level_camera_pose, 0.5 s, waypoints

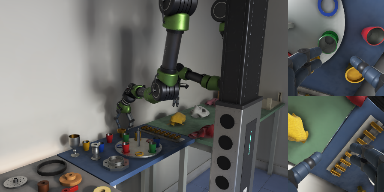R 211 408 1671, 0 100 0, -2 0 -100, 47, tips 0 -33 146, 12 31 147, -12 31 147. L -113 510 1479, 1 100 -1, -90 2 43, 48, tips 0 33 145, 12 -32 146, -12 -32 147. Base. Camera 1410, 0 21 98, 100 -1 0
R553602668500600500498500400047t500500500i500500500m500500500 L472628620501600499410502543048t500500500i500500500m500500500 B500500500

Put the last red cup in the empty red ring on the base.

L449634621500600500403500523048t500500501m500501500
